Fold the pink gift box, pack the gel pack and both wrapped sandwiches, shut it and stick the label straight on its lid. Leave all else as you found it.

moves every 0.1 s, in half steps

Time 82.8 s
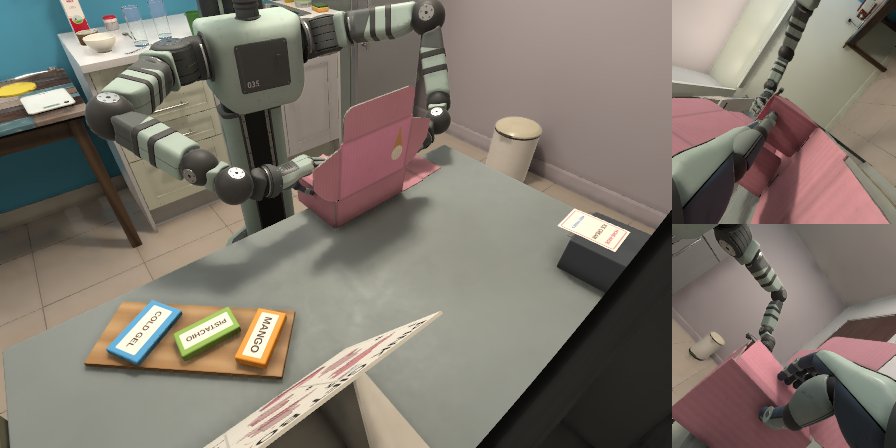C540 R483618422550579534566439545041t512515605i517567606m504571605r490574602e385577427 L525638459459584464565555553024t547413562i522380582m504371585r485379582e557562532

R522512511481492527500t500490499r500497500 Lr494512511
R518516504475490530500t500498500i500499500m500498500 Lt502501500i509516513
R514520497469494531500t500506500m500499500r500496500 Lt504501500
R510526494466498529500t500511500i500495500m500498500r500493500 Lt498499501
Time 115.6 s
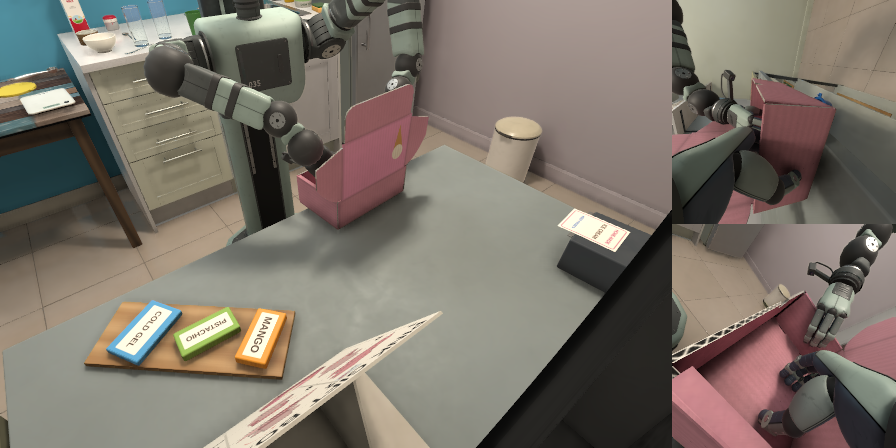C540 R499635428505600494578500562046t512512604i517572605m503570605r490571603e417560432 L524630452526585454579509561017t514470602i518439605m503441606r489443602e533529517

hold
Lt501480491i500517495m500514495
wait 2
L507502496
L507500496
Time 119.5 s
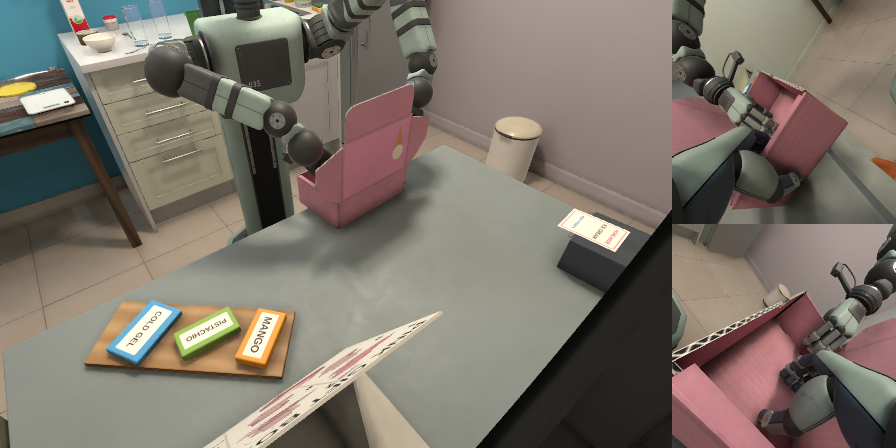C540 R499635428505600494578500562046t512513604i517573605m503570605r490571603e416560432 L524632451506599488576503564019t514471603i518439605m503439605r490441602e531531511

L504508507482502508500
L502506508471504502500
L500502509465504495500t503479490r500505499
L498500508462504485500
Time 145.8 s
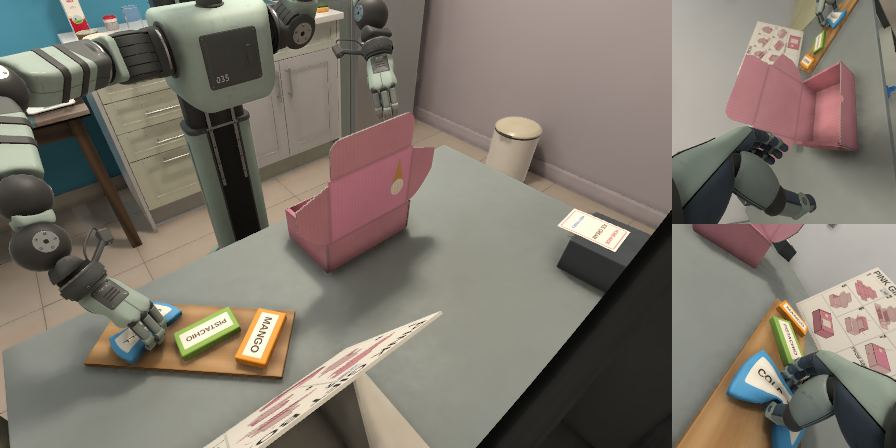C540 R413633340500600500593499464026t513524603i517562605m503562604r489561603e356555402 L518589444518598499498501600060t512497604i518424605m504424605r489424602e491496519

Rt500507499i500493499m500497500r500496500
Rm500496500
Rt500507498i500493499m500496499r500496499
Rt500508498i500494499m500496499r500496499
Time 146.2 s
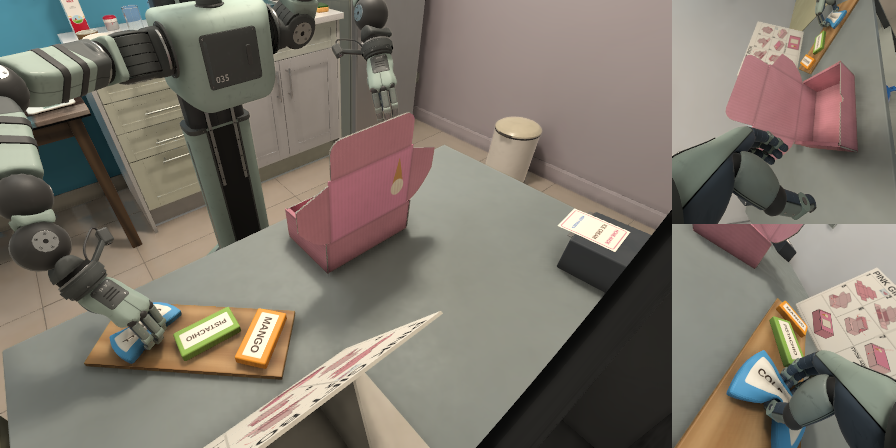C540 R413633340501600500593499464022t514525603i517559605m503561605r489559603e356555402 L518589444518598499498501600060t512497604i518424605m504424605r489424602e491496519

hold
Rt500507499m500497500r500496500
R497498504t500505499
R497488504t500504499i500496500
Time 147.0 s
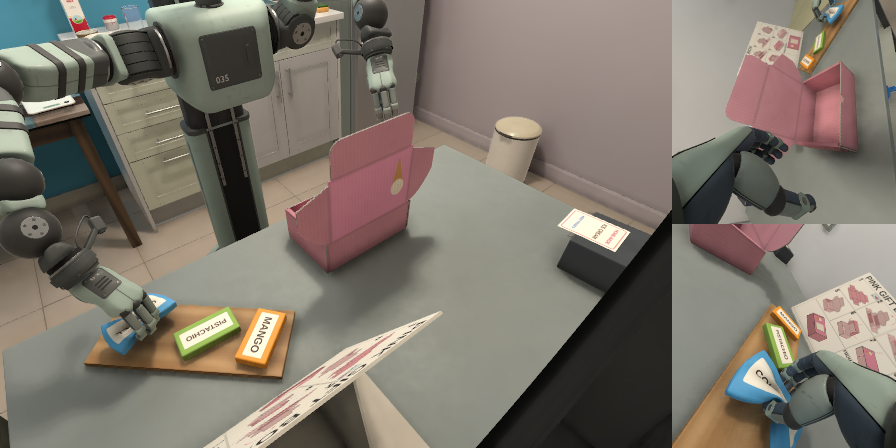C540 R413627340500600500593500464023t514523604i517558605m503558605r490556603e354552403 L518589443518598499499501600060t512497604i518424605m504424605r489424602e491496519

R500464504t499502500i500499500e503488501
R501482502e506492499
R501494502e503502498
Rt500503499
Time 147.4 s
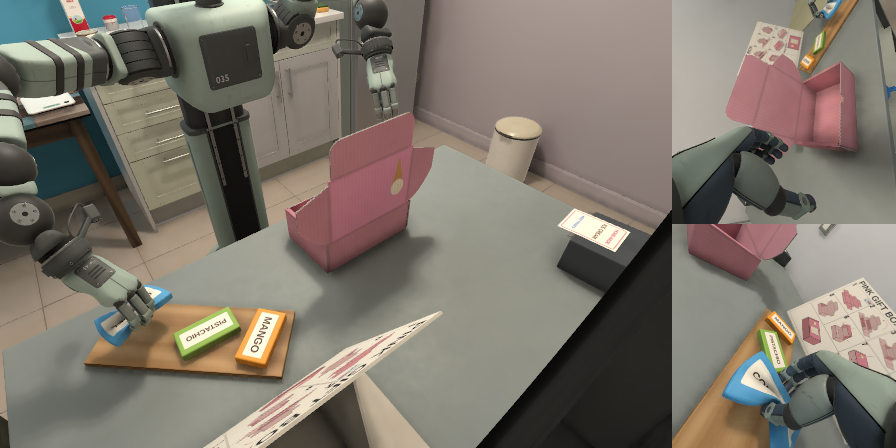C540 R413621340500600500593500464026t513519605i517559605m503558605r489555602e354550403 L518589444518598499498501600060t512497604i518424605m504424605r489424602e491496519

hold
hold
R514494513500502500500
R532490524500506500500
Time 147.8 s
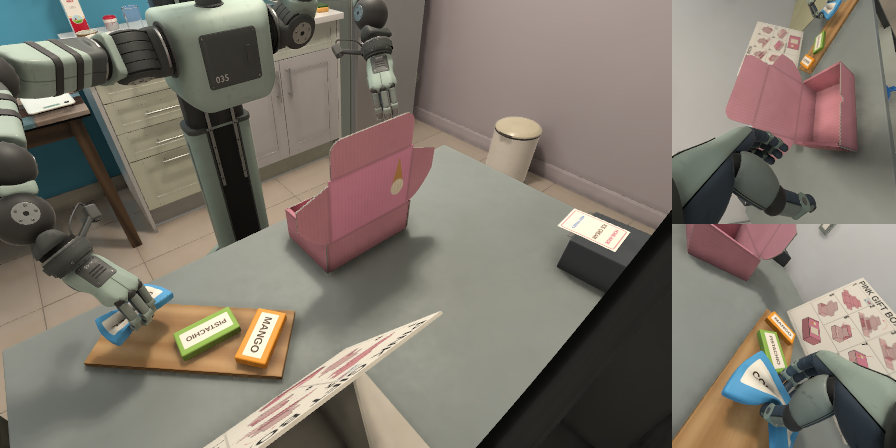C540 R414621341500600500593500463027t514519605i517559605m503558605r489555602e354550403 L518589444518598499498501600060t512497604i518424605m504424605r489424602e491496519

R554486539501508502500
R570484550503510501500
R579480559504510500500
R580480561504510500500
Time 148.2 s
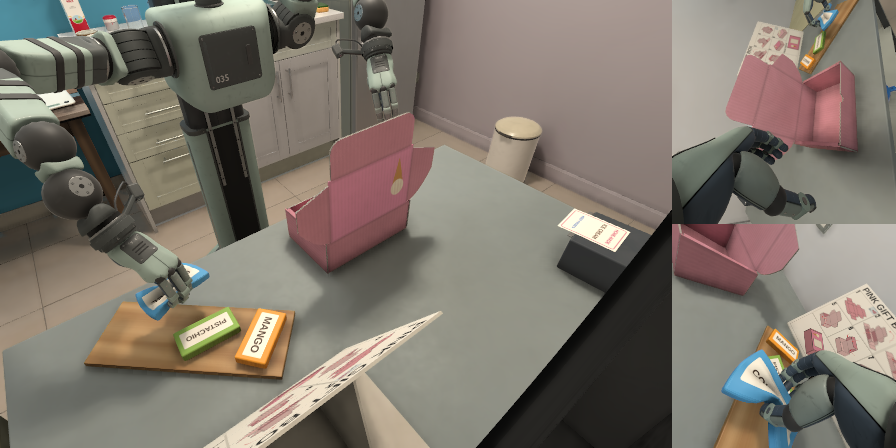C540 R428618350500600502590501457027t514519605i517559605m503558605r489555602e356547403 L518589444518598499498501600060t512497604i518424605m504424605r489424602e491496519

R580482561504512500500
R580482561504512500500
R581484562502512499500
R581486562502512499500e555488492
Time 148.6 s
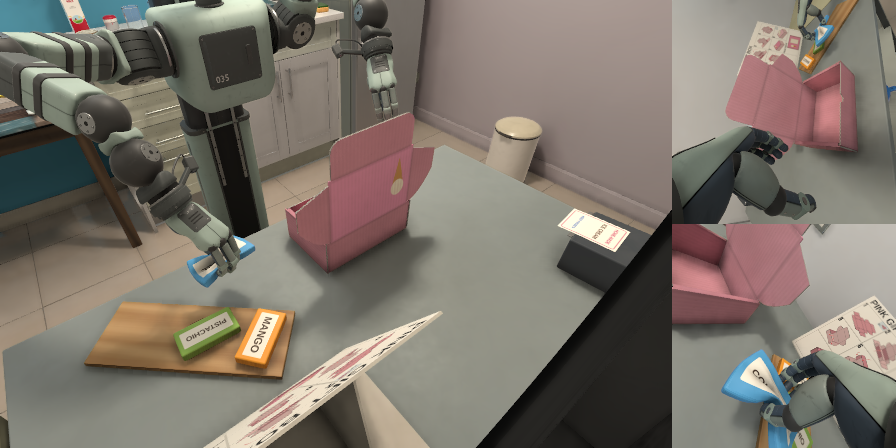C540 R446615363501600505586502449027t514519605i517559605m503558605r489555602e365543402 L518589444518598499498501600060t512497604i518424605m504424605r489424602e491496519

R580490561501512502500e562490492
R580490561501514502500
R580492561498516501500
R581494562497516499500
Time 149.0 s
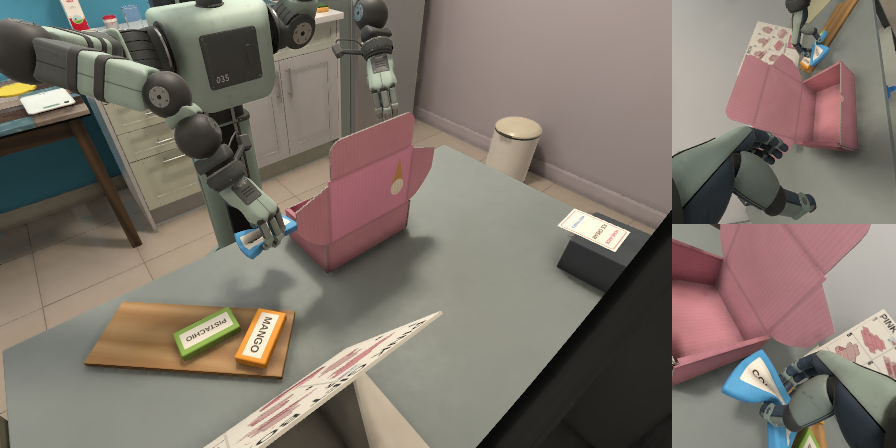C540 R464613376500600505580503440027t514519605i517559605m503558605r489555602e380540401 L518589444518598499498501600060t512497604i518424605m504424605r489424602e491496519

R580496561497518499500
R580496561497518502500
R581496562497518502500e608494529
R579498559497518502500e605502535
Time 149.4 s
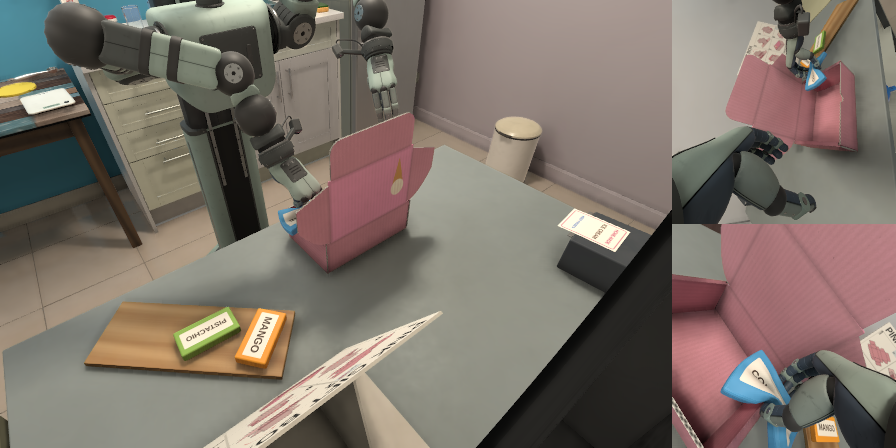C540 R483613390500600503571502430027t514519605i517559605m503558605r489555602e402536405 L518589444518598499498501600060t512497604i518424605m504424605r489424602e491496519

R577498560496518500500e605504544
R571498557496516500500e594506548
R554498543497512499500
R536498530498508501500
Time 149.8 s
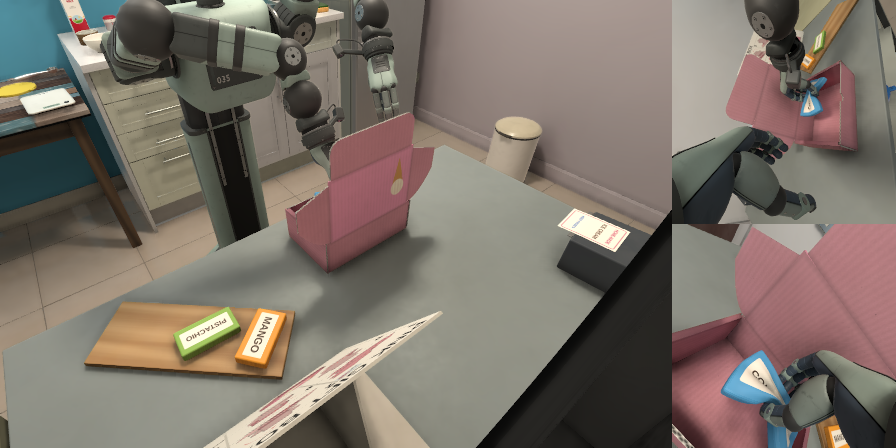C540 R499613402500600500562500422027t514519605i517559605m503558605r489555602e421537415 L519589444518598499498501600060t512497604i518424605m504424605r489424602e490496519

R514498513
R502498503
hold
hold
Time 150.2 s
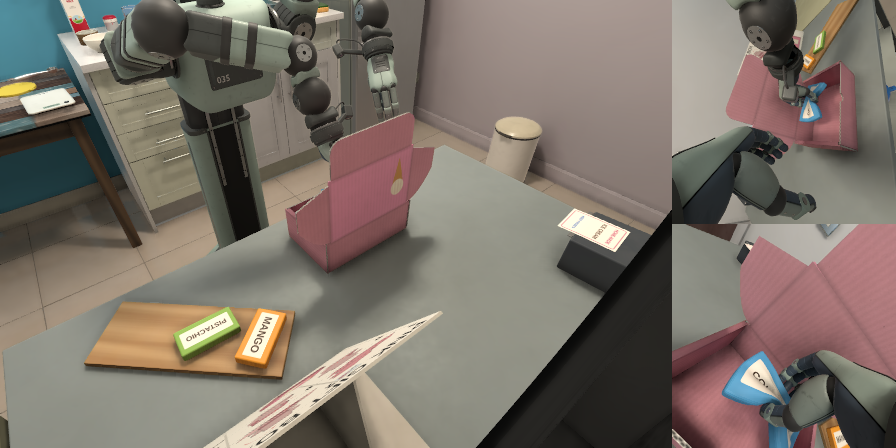C540 R501613403499600500561500421027t514519605i517559605m503558605r489555602e424537418 L519589444518598499499501600060t512497604i518424605m504424605r489424602e490496520

hold
hold
hold
R496498500
hold
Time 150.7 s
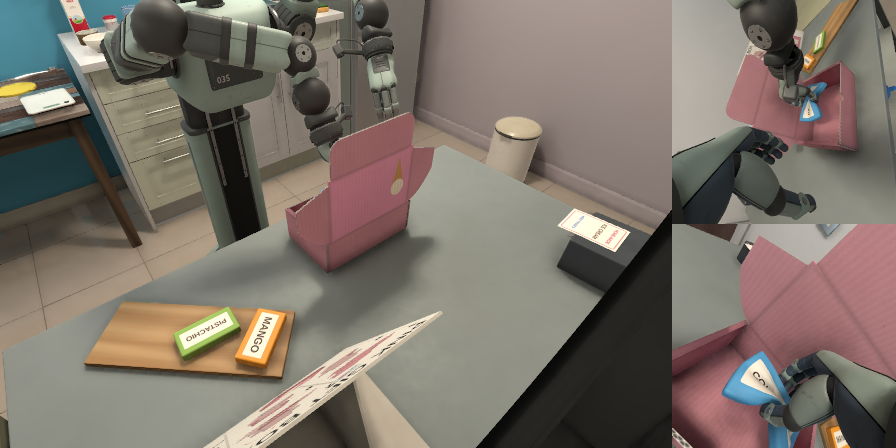C540 R501613403500600500561500421027t514519605i517559605m503558605r489555602e424537417 L519589444518598499498501600060t512497604i518424605m504424605r489424602e490496520

R497498499
hold
hold
R497510502
R497524502
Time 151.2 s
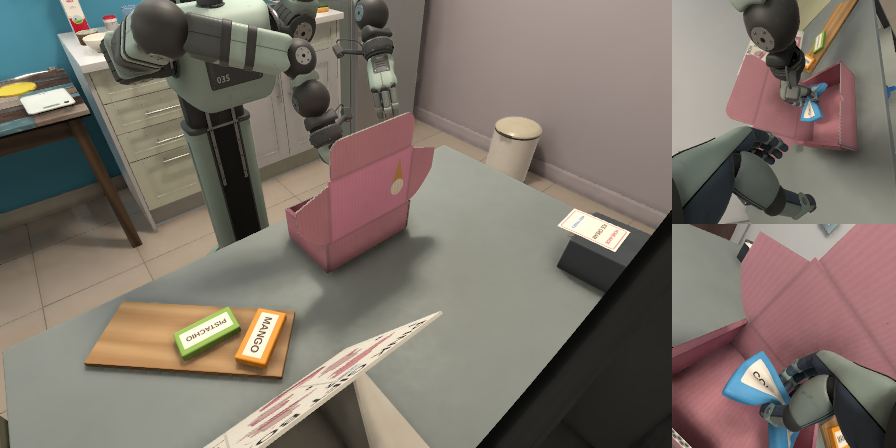C540 R500615403500600500561500421027t514519605i517559605m503558605r489555602e424538417 L519589444518598499498501600060t512497604i518424605m504424605r489424602e490496520

R499544503
R499558503
R497562502
R497560502
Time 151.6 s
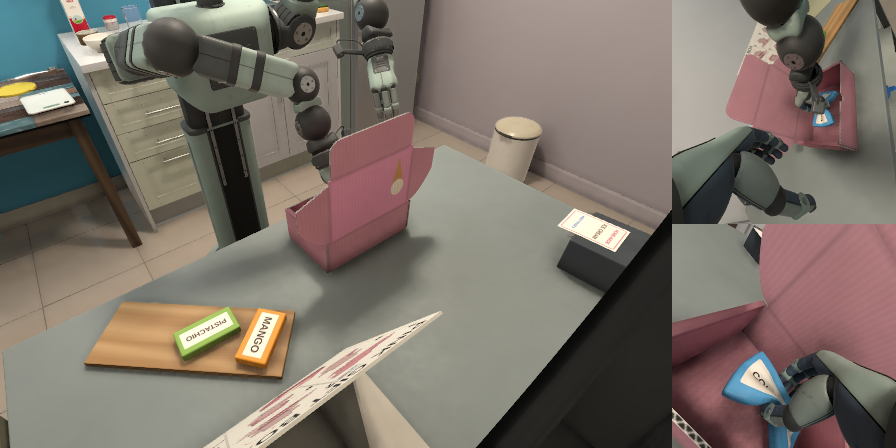C540 R501627403499600500561500421027t514519605i517559605m503558605r489555602e427545416 L519589444518598499498501600060t512497604i518424605m504424605r489424602e491496519

R497548502
R498534501i501499500
R498518501t499503500i501500500m500501500r501500500
R498506501502502499500t499501500r500503500
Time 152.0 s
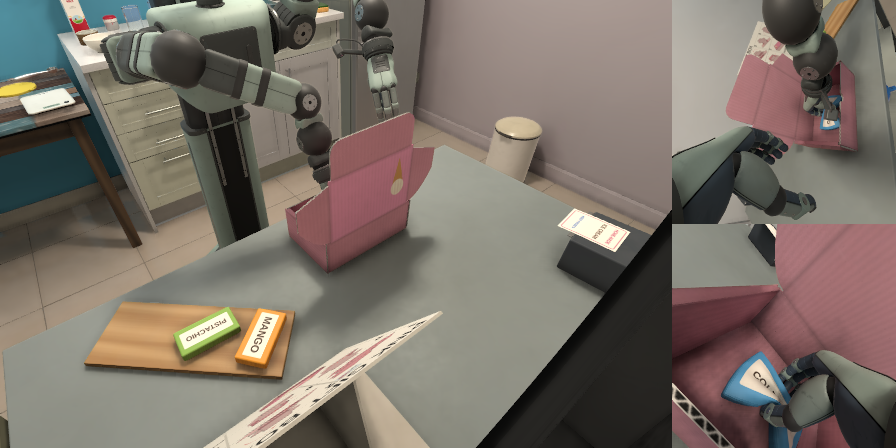C540 R501634403500600499561500421029t514518605i518560606m503559605r489556603e428549416 L519589444518598499498501600060t512497604i518424605m504424605r489424602e490496520

R497502502t499497500i500504500m500505501r500509500
Rt499496499i500504499m500506500r500509499
Ri500504499m500506500r500508499
hold
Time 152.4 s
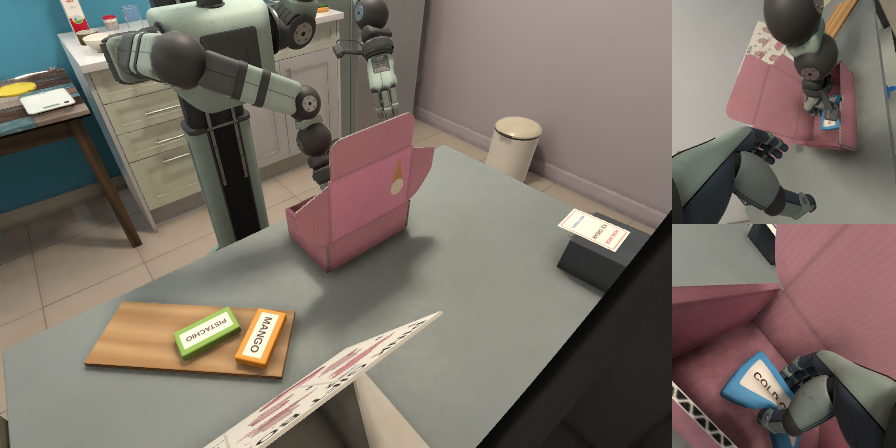C540 R501635404500600500560500420041t513512604i518565605m503566605r489566602e428550416 L519589444518598499498501600060t512497604i518424605m504424605r489424602e490496520

Rr500501500
Rt499499500i499503501m501503500r500501500
hold
Rt500499500i499503500m501503499r500502500
Rt500497500i500504500m500502500r500504500
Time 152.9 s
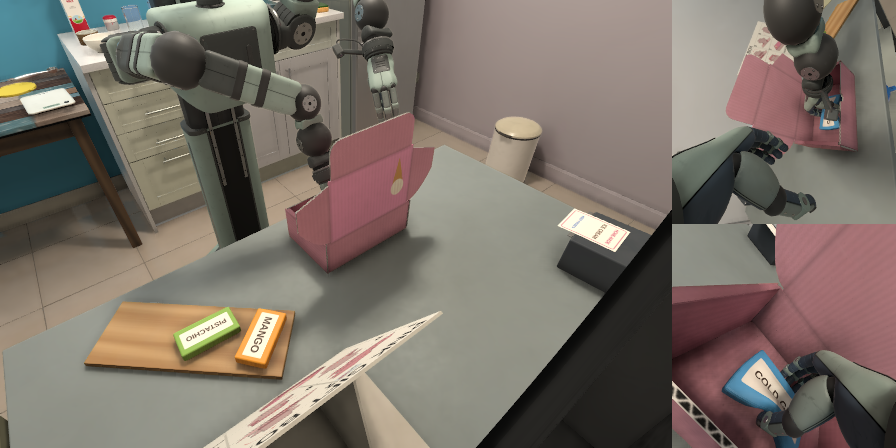C540 R501634404500600500560500420046t512510604i517569606m504569605r489568602e428550416 L519589444518598499498501600060t512497604i518424605m504424605r489424602e490496520

hold
Rt500495500i500505500m499503501r500505500
Rt500496500i500502500m499503500
Ri501500500r500502500
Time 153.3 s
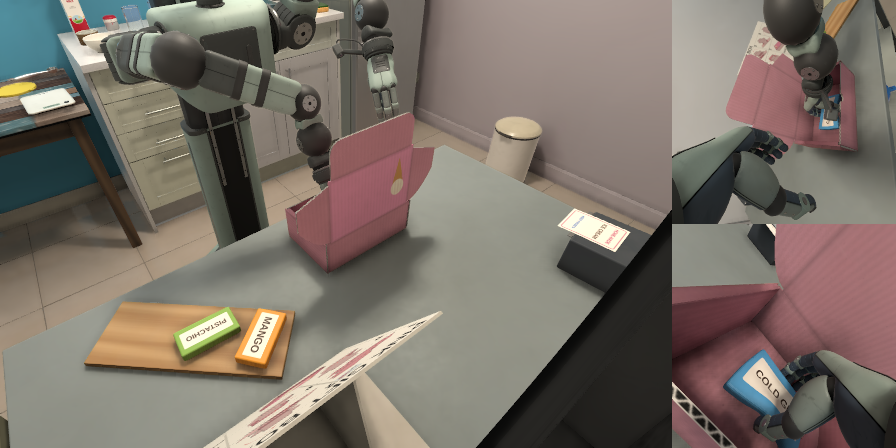C540 R501634404500600500560500420056t512505604i517574606m503572606r489573602e428550416 L519589444518598499498501600060t512497604i518424605m504424605r489424602e490496520

Rt500497500i500501500m500502500r500502500
Rt500496500i500502500m500503500r500503500
Rt500497500
Rt500497500i500504500m500504500r500504500
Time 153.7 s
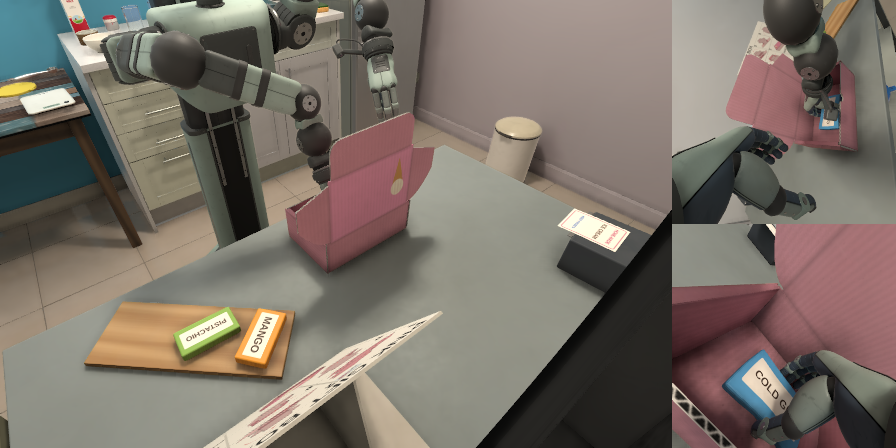C540 R501634403500600500560500420062t512501604i517575606m503575605r489576602e428550416 L519589444518598499498501600060t512497604i518424605m504424605r489424602e490496520

Rt500499500
hold
Rt500499500i500502500m500502500r500502500
Ri500502500m500503500r500503500
Ri500502500
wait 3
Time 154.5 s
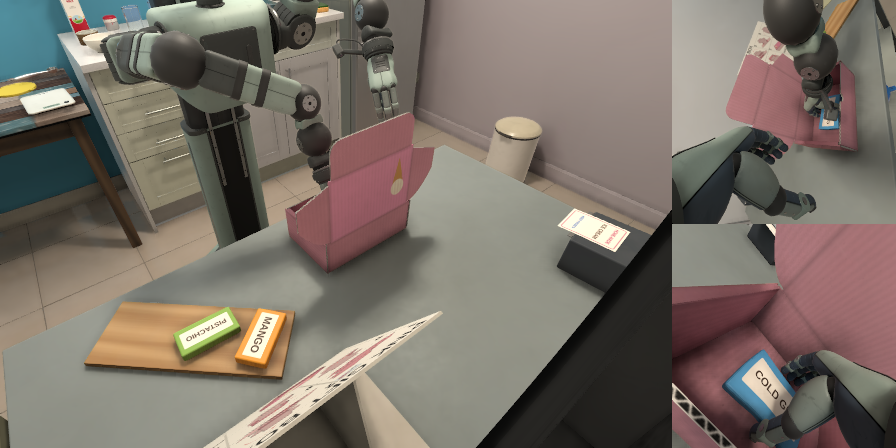C540 R501634403500600500560500420069t512499604i518580606m503581606r489581602e428550416 L519589444518598499498501600060t512497604i518424605m504424605r489424602e490496520

R498492501
R498482501
R498464501
R496448500e489478497
